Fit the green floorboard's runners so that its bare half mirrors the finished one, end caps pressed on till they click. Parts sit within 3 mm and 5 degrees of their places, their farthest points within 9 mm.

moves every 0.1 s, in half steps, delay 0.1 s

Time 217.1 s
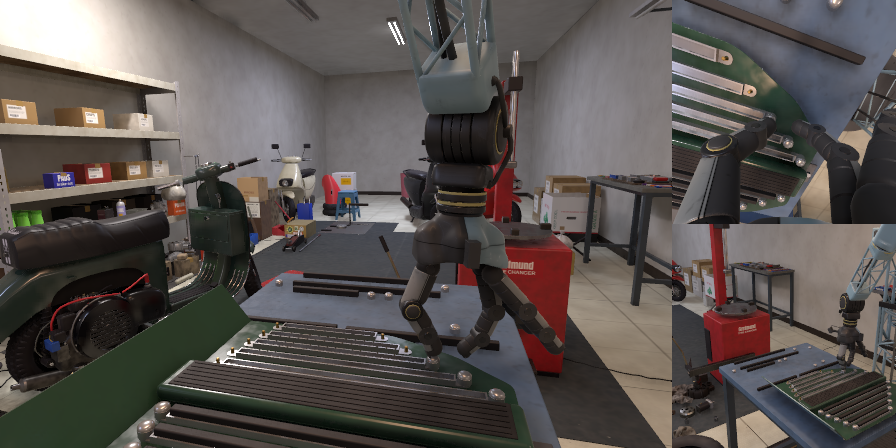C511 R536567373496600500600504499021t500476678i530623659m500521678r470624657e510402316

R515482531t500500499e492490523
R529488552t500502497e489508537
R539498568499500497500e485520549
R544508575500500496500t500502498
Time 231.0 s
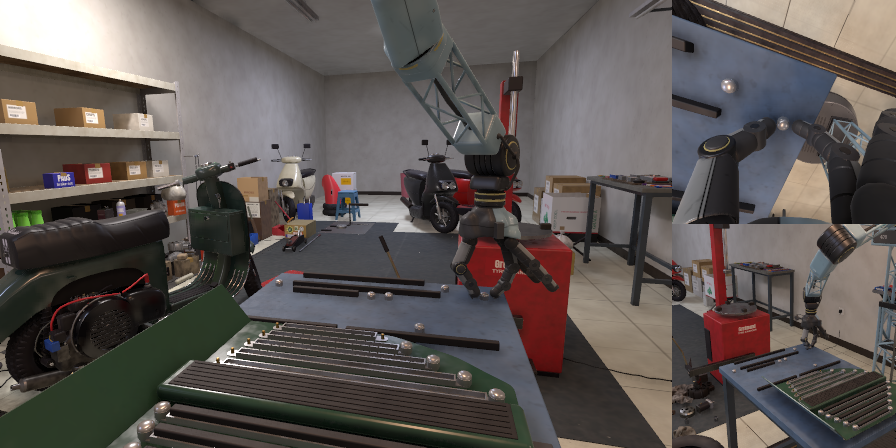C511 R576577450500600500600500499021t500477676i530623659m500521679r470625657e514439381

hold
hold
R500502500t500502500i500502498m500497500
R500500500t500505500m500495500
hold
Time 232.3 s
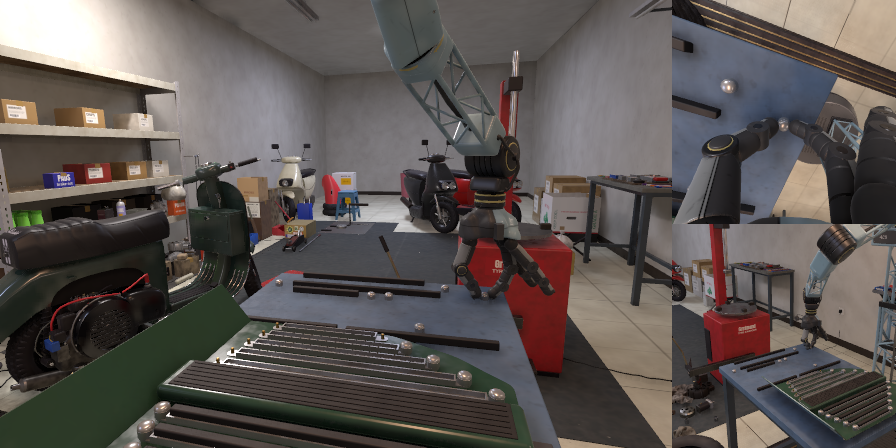C511 R576577450500600500600500499013t500481676i530615666m500517678r470618662e514439381

R500494500i500501499r500496503
R502484501
R500466500
R496446498i500499501r500498501e487464491
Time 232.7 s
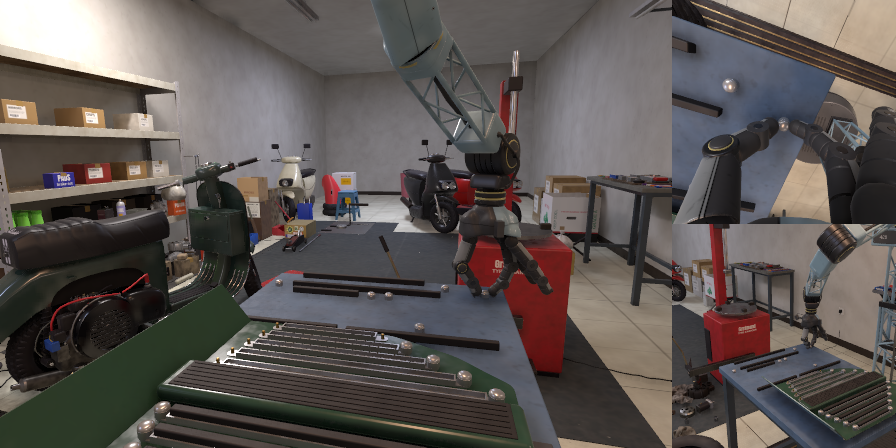C511 R577575450500600500600500499013t500481676i530616664m500517678r470614666e514438381

R488436489i500498501e483456477
R475442478
R457456461i500500499r500498501
R441474446i500497502e477448436
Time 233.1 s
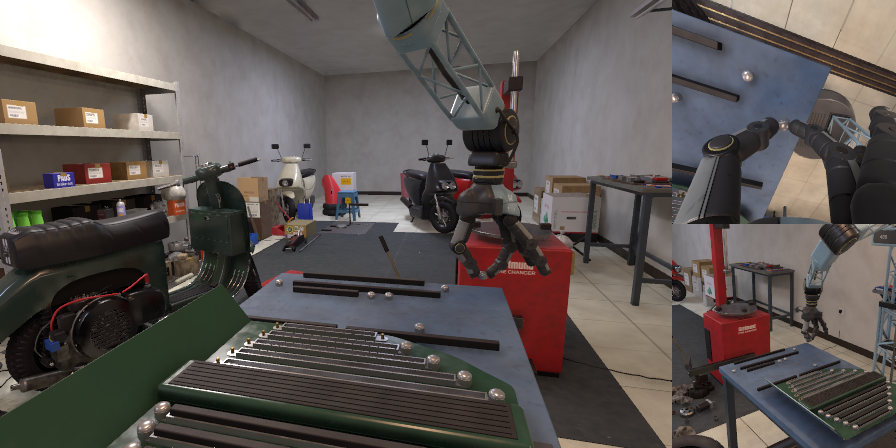C511 R573564447500600500600500499013t500481676i530614666m500517678r470612667e510430377

R426490431e481458420
R418498425e484458415
R415500421e488456416
R416500424e490452417
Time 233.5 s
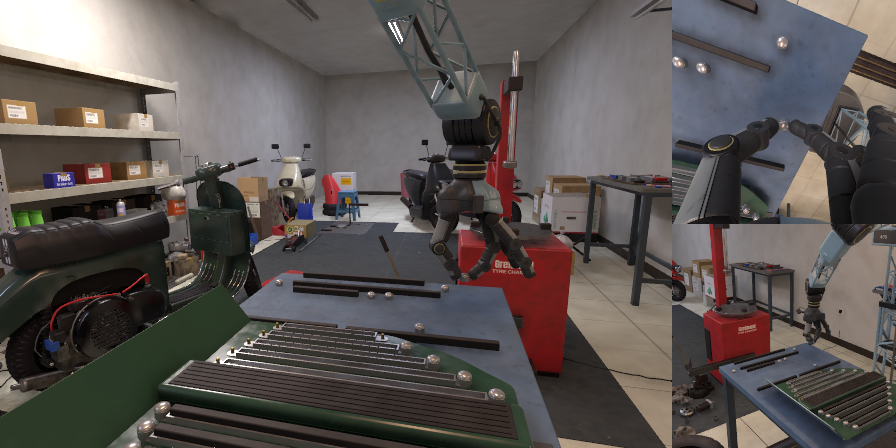C511 R558561433500600500600500499013t500481676i530611667m500517678r470610668e506420363

R414500423e494454422
R414500423e497454428
R414500423e500452436
R416500424e502452437
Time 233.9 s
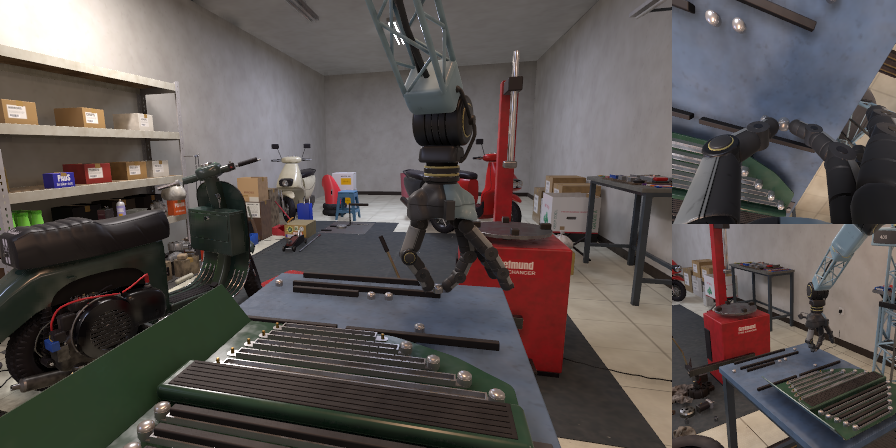C511 R541562418500600500600500499013t500481676i530611668m500517678r470610668e505411347

R418500425e504458441
R418500425e506460446
R426498431e505462457
R438498442e505468464
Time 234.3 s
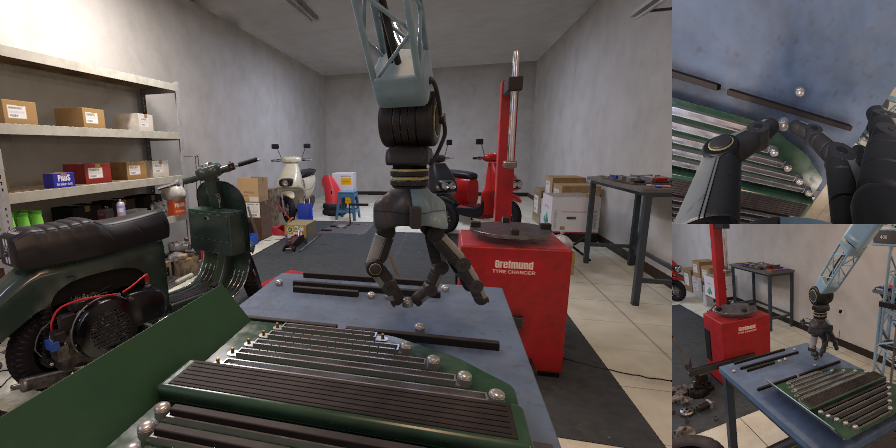C511 R525561403500600500600500499013t500481676i530611668m500517678r470610668e506403335

R455502458e504482480
R466498471e503484486
R482502483e501492494
R492500494e498496495
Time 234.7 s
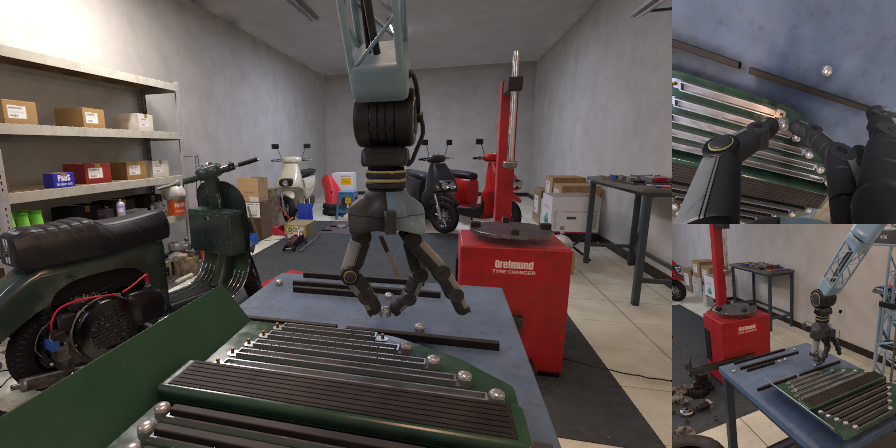C511 R516562395500600500600500499013t500481676i530611668m500517678r470610668e507398330

R498498499
hold
hold
R500514500
R500528500
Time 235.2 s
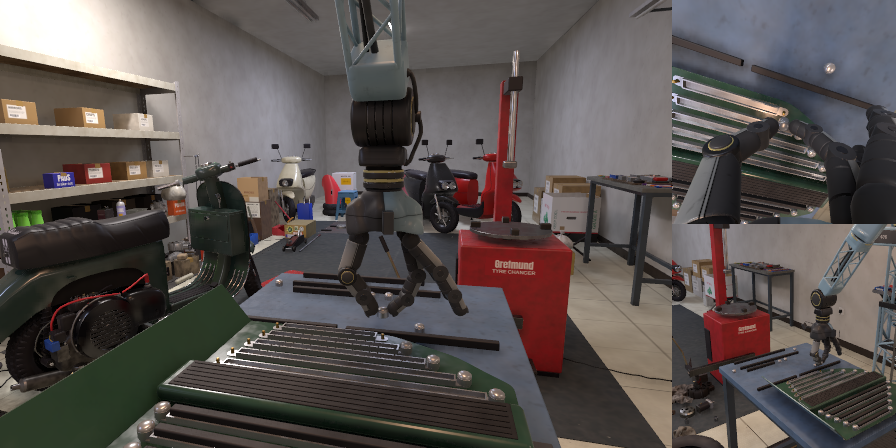C511 R516562394500600500600500499013t500481676i530611668m500517678r470610668e507397329

R500534500
R500530500e496530503
R500522500e501524498
R500516500
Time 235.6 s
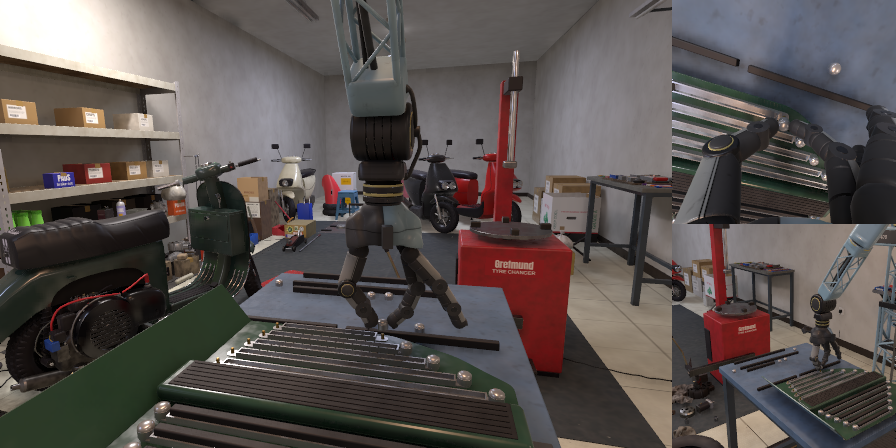C511 R516567394500600500600500499013t500481676i530611668m500517678r470610668e507402330

hold
R500502500
hold
hold
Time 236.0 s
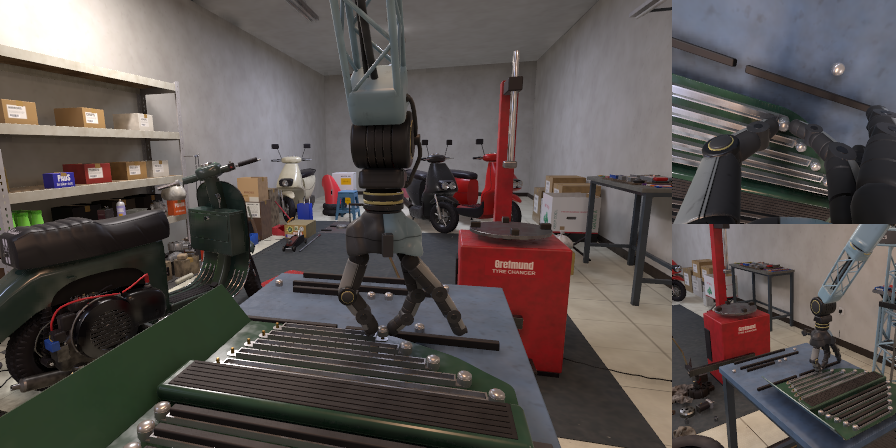C511 R516569394500600500600500499013t500481676i530611668m500517678r470610668e507404330

hold
hold
R498498499
hold
hold
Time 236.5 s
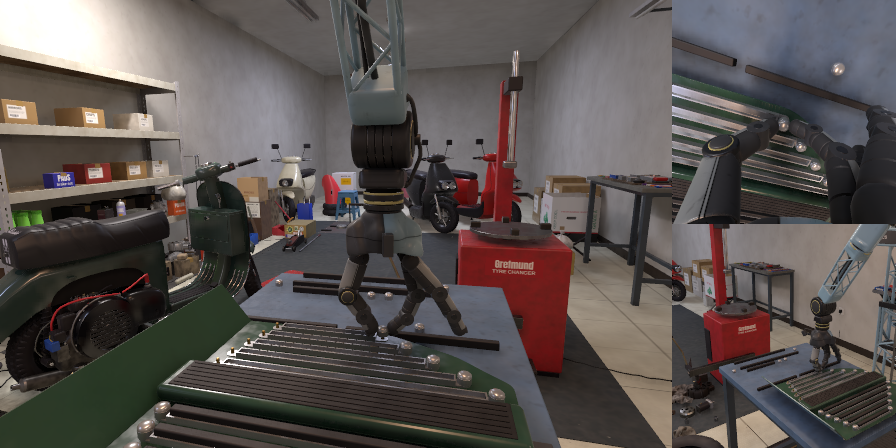C511 R516569394500600500600500499013t500481676i530611668m500517678r470610668e507404330

hold
Rt500502499m500498499
Rt500501500m500499500
Rt500499500m500501500
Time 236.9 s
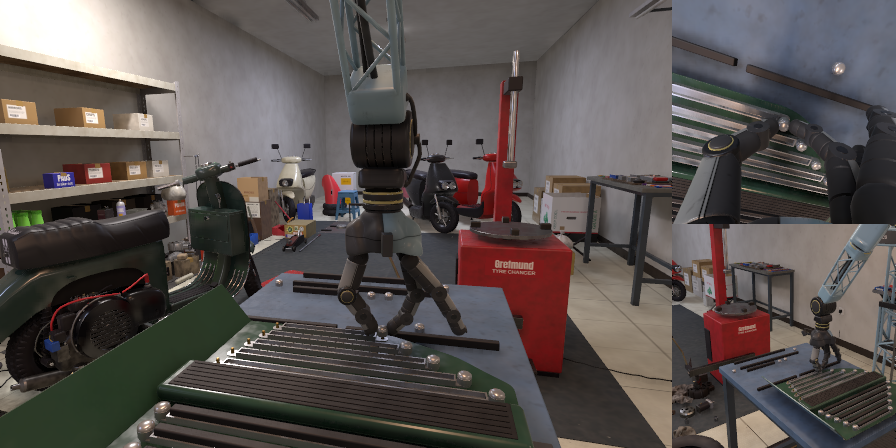C511 R515569394500600500600500499013t500481676i530611668m500517678r470610668e507404330

hold
Rt500498500m500501500
Rt500498500m500501500
Rt500497500m500503500
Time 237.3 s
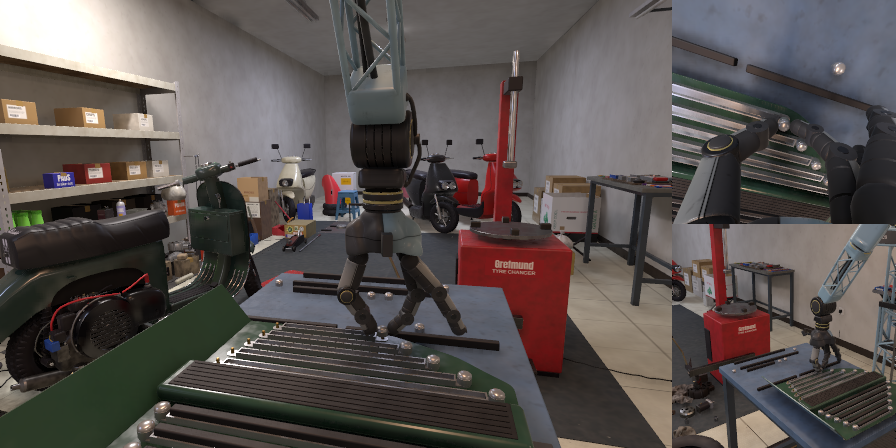C511 R515569394500600500600500499016t500480676i530611668m500518678r470610668e507404330

Ri500506495r500507495
Ri500510493r500510493
Ri500511492r500511492
Ri500508494r500508493
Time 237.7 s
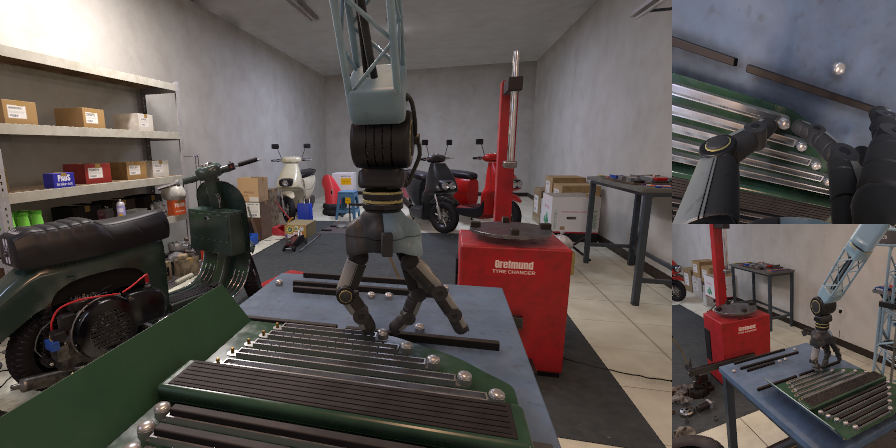C511 R515569394500600500600500499021t500477676i530616664m500521678r470615664e507404330

Ri500504496r500505496
R500494500r500504497
R500484500i500502498
R506478501
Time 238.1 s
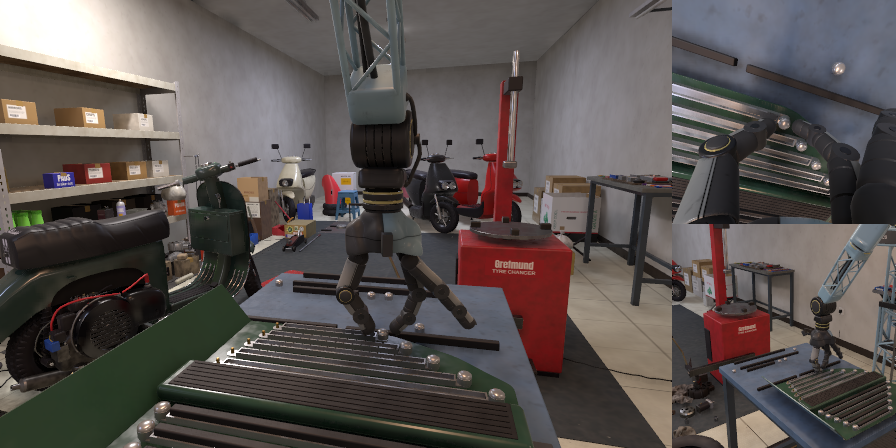C511 R515569394500600500600500499021t500477676i530622660m500521678r470624657e507404330

R518482500i500503497
R527492501i500505496
R530500500e502510492
R523510499i500504496e502516492
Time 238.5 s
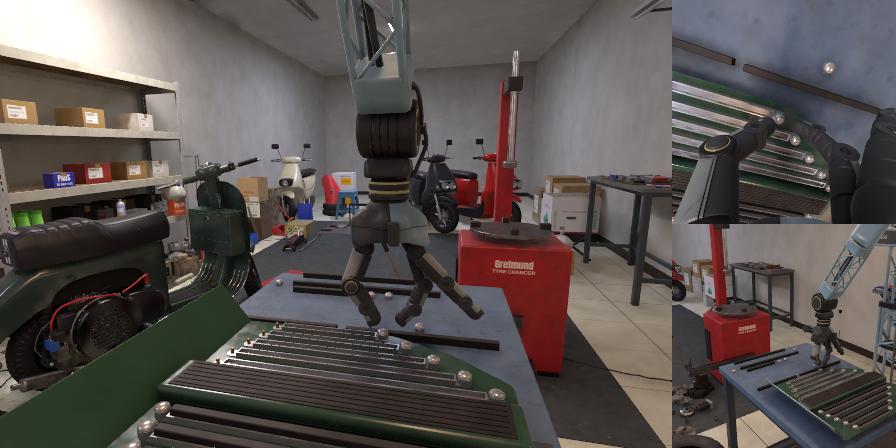C511 R518566394500600500600500499021t500477676i530621660m500521678r470625657e507401329

R514520499i500501499e502524496
R503528499e501526503
R502528501e500524504
R503530499e500524504
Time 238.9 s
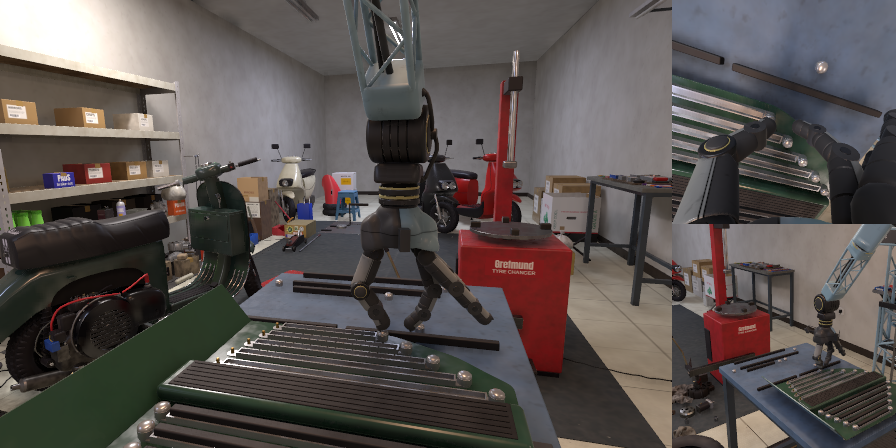C511 R521568394499600500600501499020t500478675i530625657m500521678r470625657e507404328

Re500524509
Rt500496503
Rt500495503
Rt500494504
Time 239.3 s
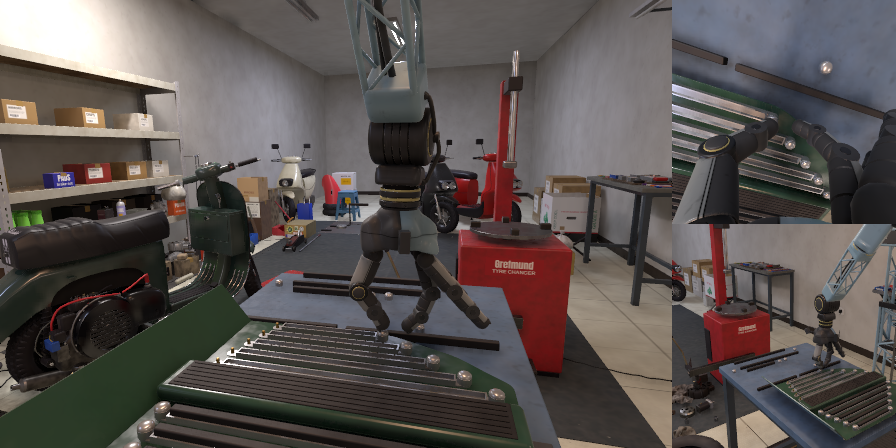C511 R520568394497600500600503499018t500480673i530625657m500521678r470625657e507405328

R507524499t500493504
R504516500498500495500t500493505
R503506499500500496500t500492505
R500496500501500498500t500492505
R497488501t500492504e502492492
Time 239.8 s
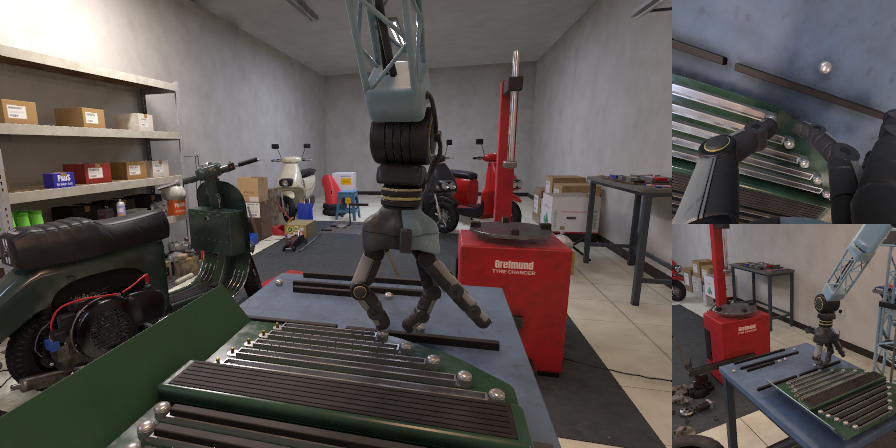C511 R521568394497600500600503499019t500479675i530625657m500521678r470625657e507405328

R507484504e501492498
R522482509t500501499
R540494514499500497500t500504498
R550504517499500497500t500505497
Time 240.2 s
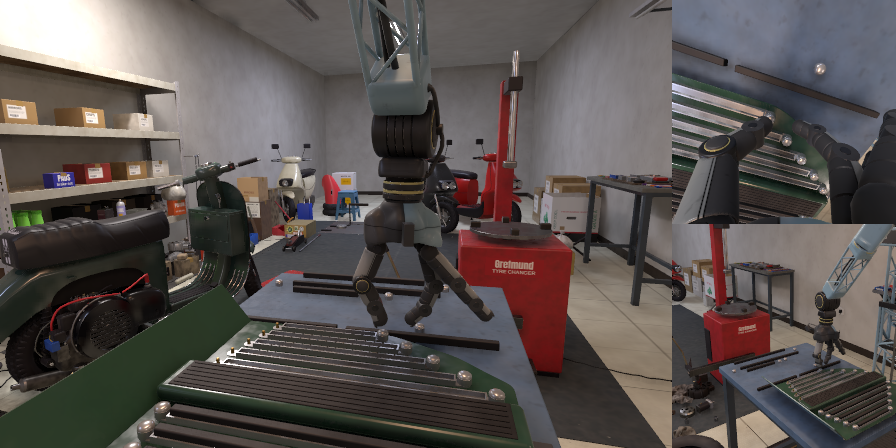C511 R522565395497600501600503499026t500472679i530625657m500521678r470625657e507404327

R550520517500502496500t500503498
R542528515e501540512
R528528511499500497500e502538510
R519522508e502530505
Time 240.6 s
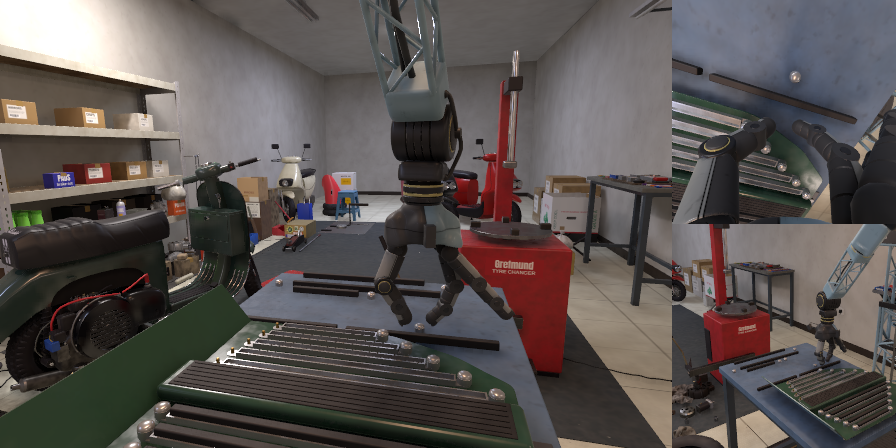C511 R531568398499600500600501498021t500477676i530625657m500521678r470625657e507409330

R510512503
hold
hold
hold
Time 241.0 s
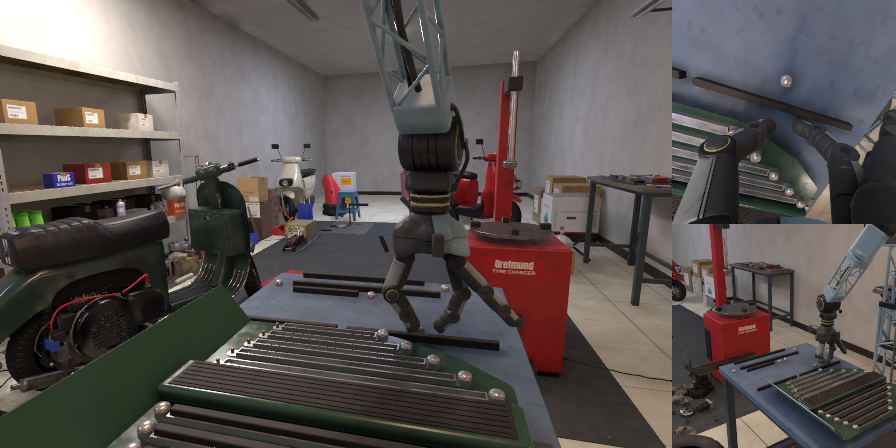C511 R534571399500600500600500499021t500477676i530625657m500521678r470625657e507413330

R501502512
R501502528
R502504547
R501506557e494514549
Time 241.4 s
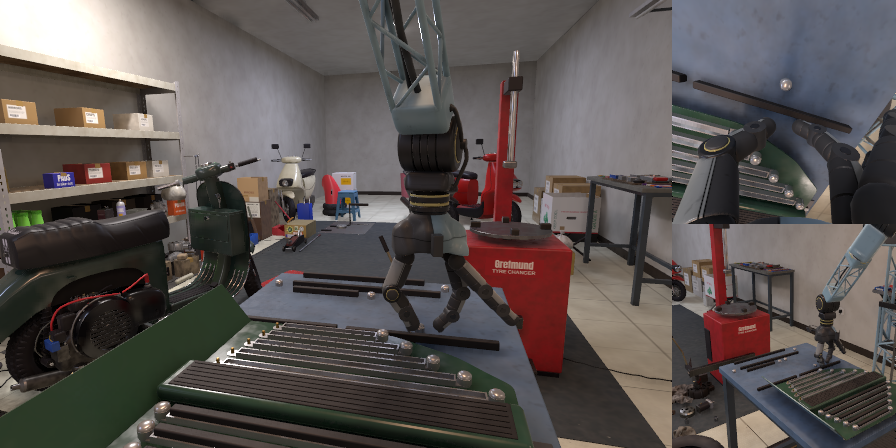C511 R534571401500600500600500499021t500477676i530625657m500521678r470625657e507413332

R503508558e497522544
R502510547e499522536
R501518528e500522521
R501522512e502522513
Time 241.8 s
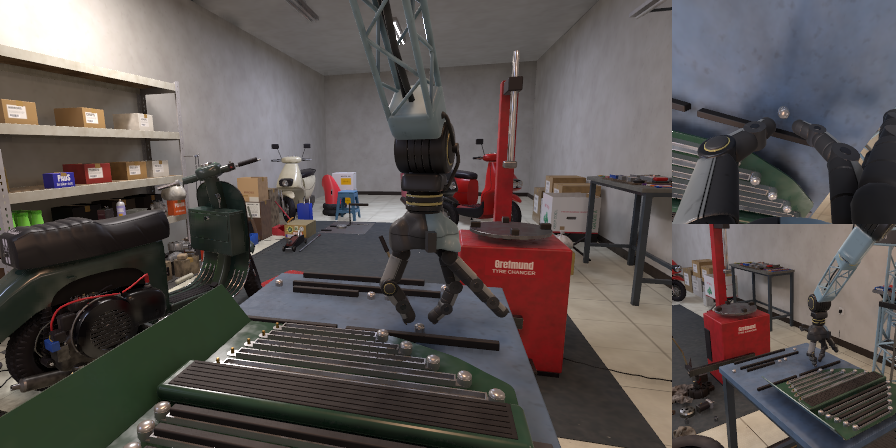C511 R534573411500600500600500499021t500477676i530625657m500521678r470625657e506417341

R501524503e503520504
R500520500e503516504
R500512500e502512501
hold
